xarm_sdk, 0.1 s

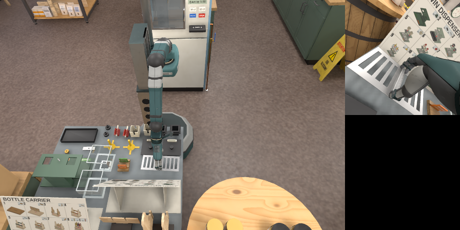R 49 -661 827, 1 0 -100, -5 -100 0, 70, tips 15 4 125, 25 93 125, 5 86 125. Base. Camera 211 -1336 2067, -6 64 -76, 100 4 -5
arm.set_servo_cartesian([49.2, -661.4, 826.6, 179.8, -0.5, -3.0])
arm.set_gripper_position(623)
arm.move_thumb(15.4, 4.2, 124.9)
arm.move_index(25.3, 92.8, 125.3)
arm.move_middle(5.1, 86.3, 124.7)
base.move(0.0, 0.0, 0.0)

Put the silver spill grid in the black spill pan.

arm.set_servo_cartesian([57.1, -611.5, 847.5, 179.9, -0.5, -2.6])
arm.set_gripper_position(487)
arm.move_thumb(16.4, 19.5, 124.9)
arm.move_index(22.2, 78.8, 125.3)
arm.move_middle(6.0, 84.2, 124.4)
base.move(0.2, 0.0, 0.0)
